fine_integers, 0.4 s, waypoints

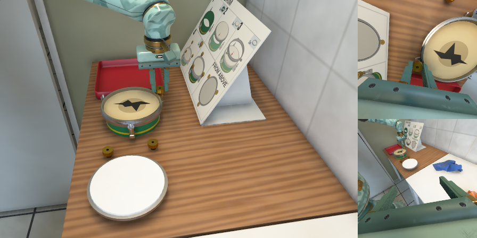R 361 -186 276, 35 81 -47, 94 -34 11, 110. L 504 550 76, 0 2 -100, -98 -19 0, 24. Base. Camera 570 -143 504, -1 79 -62, 100 2 0
36106,-18650,27592,-18574,-14009,-12109,11000,50386,55031,7643,-24080,19957,166,2441,0,0,0

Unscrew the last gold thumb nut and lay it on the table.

36040,-18668,27632,-18570,-14011,-12117,11000,50428,55042,7591,-30189,8002,-43,1522,-26,-14,2
